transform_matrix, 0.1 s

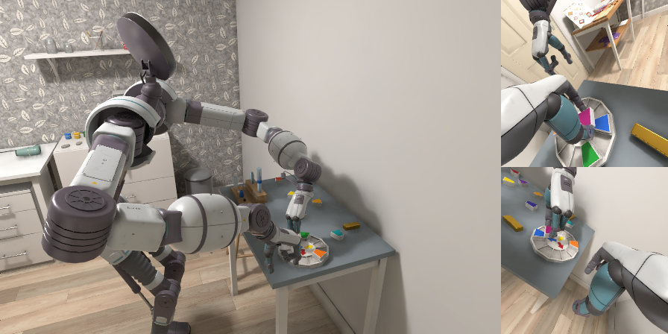R 565 -390 104, 0 0 -100, 94 35 0, 46, tips 21 12 153, 22 103 155, 9 55 93. L 636 -177 72, 0 0 -100, 38 93 0, 21, tips 22 -29 153, 23 -85 155, 9 -55 79. Base. Camera 440 -1241 828, 3 92 -40, 100 -4 -3
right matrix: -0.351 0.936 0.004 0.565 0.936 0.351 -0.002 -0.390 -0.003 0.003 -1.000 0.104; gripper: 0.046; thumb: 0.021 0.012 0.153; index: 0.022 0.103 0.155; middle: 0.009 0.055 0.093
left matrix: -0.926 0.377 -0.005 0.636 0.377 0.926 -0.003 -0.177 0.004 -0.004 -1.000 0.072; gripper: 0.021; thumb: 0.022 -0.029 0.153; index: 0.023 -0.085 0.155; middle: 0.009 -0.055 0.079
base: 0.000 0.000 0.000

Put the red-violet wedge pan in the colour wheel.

right matrix: -0.350 0.937 0.002 0.566 0.937 0.350 -0.001 -0.390 -0.002 0.001 -1.000 0.104; middle: 0.009 0.054 0.092
left matrix: -0.800 0.601 0.000 0.625 0.601 0.800 -0.002 -0.227 -0.001 -0.002 -1.000 0.071; gripper: 0.006; thumb: 0.023 -0.046 0.150; index: 0.026 -0.068 0.151; middle: 0.009 -0.055 0.078
